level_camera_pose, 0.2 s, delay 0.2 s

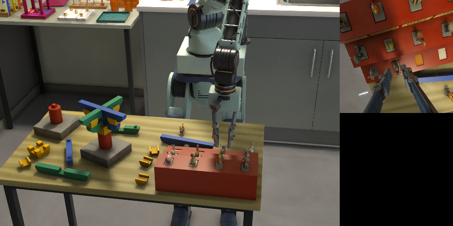R 147 836 1302, 0 100 -1, -98 0 19, 29. Base. Camera 927, -1 49 87, 100 3 0
R537709575500600499402500519029 B500500500

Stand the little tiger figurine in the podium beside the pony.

R533702581499600500401499485036
